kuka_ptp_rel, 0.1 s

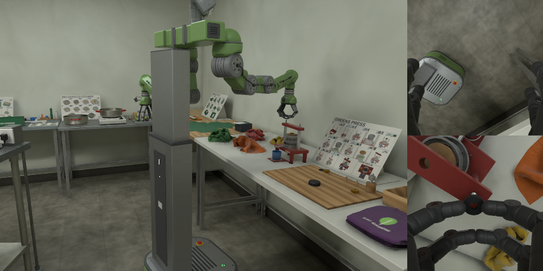R joints -15 57 20 26 133 130 37, 679 -38 239, -1 0 -100, -35 94 0, 16, tips 19 -17 131, 18 15 131, -18 6 130, -18 -6 130. L joints 100 -10 75 52 110 159 -134, 5 618 201, 0 0 -100, 81 59 0, 126, tips 18 74 147, 18 -74 147, -18 -74 147, -18 74 147. Torso joints 766. Base. Camera -751 -1316 530, 52 82 -22, 85 -53 1

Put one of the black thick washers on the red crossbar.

R: PTP_REL {A1 0.02, A2 0.13, A3 -0.44, A4 0.06, A5 0.27, A6 -0.43, A7 0.26}
R: GRIP(1.5)
